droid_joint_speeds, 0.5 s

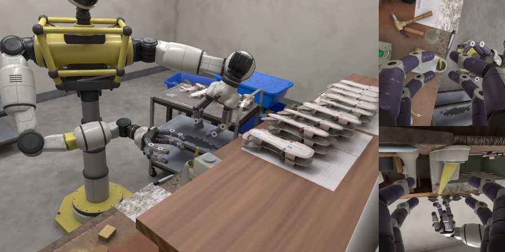R joints 41 -2 -95 99 -43 -61 -8, 536 389 114, 76 65 -5, -65 76 0, 130, tips 29 -78 235, 29 78 234, -29 78 235, -29 -78 235. L joints 75 62 -56 94 -76 101 -102, 677 493 300, -3 -37 -93, -70 -65 28, 36, tips 29 31 234, 29 -31 235, -29 -30 234, -29 30 235. Torso joints 607. Camera 1826 -15 952, -83 31 -46, 31 95 7

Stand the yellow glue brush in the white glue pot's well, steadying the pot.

done
